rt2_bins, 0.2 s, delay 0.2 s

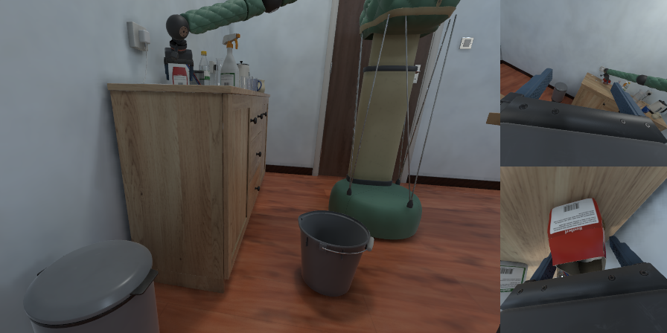R 446 -1100 849, -47 -25 -85, 47 -88 0, 92. L 777 92 1356, 23 -97 -7, -95 -24 18, 110. Camera 1500 -587 767, -94 -15 -29, -17 99 3

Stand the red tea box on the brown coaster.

0 145 145 157 128 128 128 0 128 128 128 128 128 128 0
